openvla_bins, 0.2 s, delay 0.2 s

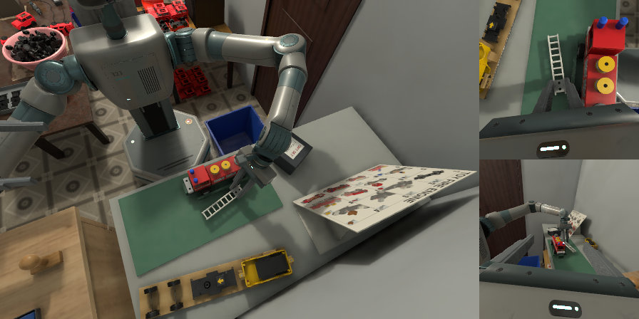R -466 -16 484, 96 -7 26, 17 90 -40, 128. L -8 108 738, -39 63 67, -63 -72 30, 29. Base. Camera 1556, 8 -44 -90

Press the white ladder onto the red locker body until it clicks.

128 128 128 128 128 128 255 131 97 117 127 134 139 0 128 128 128
